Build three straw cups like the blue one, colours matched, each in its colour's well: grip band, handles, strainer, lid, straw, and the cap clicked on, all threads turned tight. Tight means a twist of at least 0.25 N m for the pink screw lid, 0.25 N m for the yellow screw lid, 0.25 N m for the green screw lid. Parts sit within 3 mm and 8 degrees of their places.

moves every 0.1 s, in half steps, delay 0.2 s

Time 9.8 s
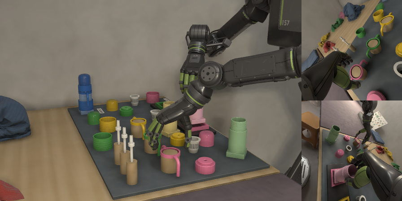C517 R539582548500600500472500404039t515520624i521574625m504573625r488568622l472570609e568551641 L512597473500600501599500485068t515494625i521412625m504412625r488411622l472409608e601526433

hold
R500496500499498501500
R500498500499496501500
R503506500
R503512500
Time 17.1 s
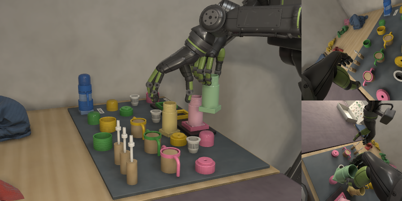C517 R542559519500600500435500424039t515519624i522573625m504573626r488567622l473569609e549552600 L512564473500600500599500484068t515494625i521412625m504412625r488411622l472409608e601510428

R446480591500520500500
R450484592500520500500
R456488595500520500500
R459490597500520500500
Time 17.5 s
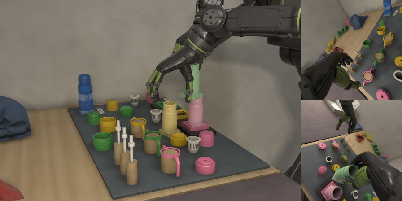C517 R531555536500600500425500433039t515519624i522573625m504573626r488567622l473569609e549549613 L512564473500600500599500484068t515494625i521412625m504412625r488411622l472409608e601510428

R462494600501520501500
R466498598501518501500
R472502601500518500500
R475506603500520500500
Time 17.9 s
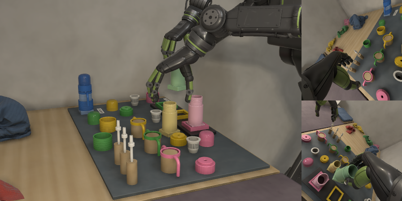C517 R521554560500600500416500446039t515519624i522573625m504573626r488567622l473569609e557543638 L512564473500600500599500484068t515494625i521412625m504412625r488411622l472409608e601510428

R479512602500520500500
R483516600501518501500e569464573
R489522600501516501500e577488552
R493530598500516500500e583510536
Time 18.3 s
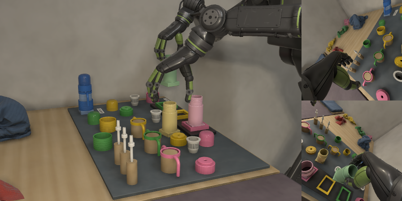C517 R516556580500600500409500458039t515519624i522573625m504573626r488567622l472569609e568536653 L512564473500600500599500484068t515494625i521412625m504412625r488411622l472409608e601510428

R498542592500516500500t501517497i499490498e585524522
R502554585503514500500t502519496i499489498 L501498499
R505568563503512500500
R505576539500510500500
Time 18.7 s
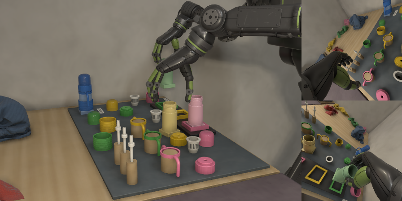C517 R515564601500600499405500469039t515519624i521573625m504573626r488567622l472569609e586537661 L512564473500600500599500484068t515494625i521412625m504412625r488411622l472409608e601510428

R505566518
R504548504501502501500t501512498i499493498m500495498
R503522497t501514497i499491498m500494498
R503506497t500513498i499492499m500495499
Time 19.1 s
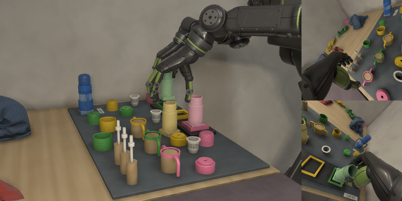C517 R516579609500600500403500474039t516519624i521573626m504573626r488567622l472569609e599544660 L512564473500600500599500484068t515494625i521412625m504412625r488411622l472409608e601510428

hold
hold
R503496500
hold
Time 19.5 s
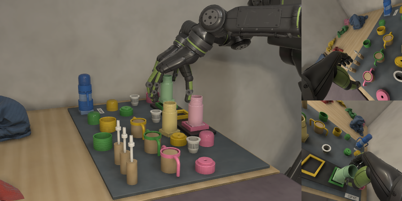C517 R516582609500600500403500475040t515519624i521573626m504574626r488567622l472569609e600546659 L512564473500600500599500484068t515494625i521412625m504412625r488411622l472409608e601510428

R503498500
R501502501499502499500
R500508503
R501512501
R503514500
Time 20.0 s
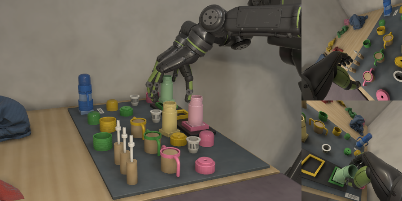C517 R515582609500600500403500475040t515519624i521573626m504574626r488567622l472569609e600546659 L512564473500600500599500484068t515494625i521412625m504412625r488411622l472409608e601510428

R504514498
R503512497
R501508499
R503504500
